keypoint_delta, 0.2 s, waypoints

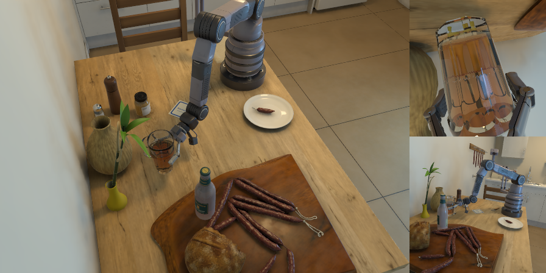R -143 930 739, -59 34 -73, 78 1 -63, 73. Camera 1033, 0 75 66, 100 0 0

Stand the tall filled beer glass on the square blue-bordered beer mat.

R539499532492500525460500519
